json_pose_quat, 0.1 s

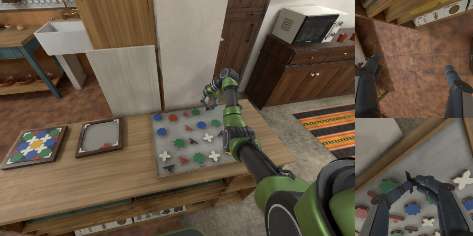R 740 -351 865, -1 -2 -100, -50 -87 2, 8, tips 0 -13 144, 12 12 146, -12 13 147. L 166 491 651, 13 42 -90, -27 -85 -44, 126, tips 0 75 145, 12 -74 147, -12 -74 146. Base. Head -12 47. Camera 111 -17 1499, 66 -14 -73, -21 -98 0
{"right": {"position": [0.740, -0.351, 0.865], "rotation": [0.009, 0.966, -0.258, -0.001], "gripper": 0.008, "thumb": [0.000, -0.013, 0.144], "index": [0.012, 0.012, 0.146], "middle": [-0.012, 0.013, 0.147]}, "left": {"position": [0.166, 0.491, 0.651], "rotation": [0.224, -0.962, 0.150, -0.035], "gripper": 0.126, "thumb": [0.000, 0.075, 0.145], "index": [0.012, -0.074, 0.147], "middle": [-0.012, -0.074, 0.146]}, "base": [0.000, 0.000, 0.000], "head": [-0.210, 0.822]}

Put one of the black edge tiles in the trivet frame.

{"right": {"position": [0.721, -0.291, 0.871], "rotation": [0.009, 0.981, -0.194, -0.001], "gripper": 0.000, "thumb": [0.000, -0.005, 0.141], "index": [0.012, 0.005, 0.143], "middle": [-0.012, 0.004, 0.143]}, "left": {"index": [0.012, -0.074, 0.146]}}
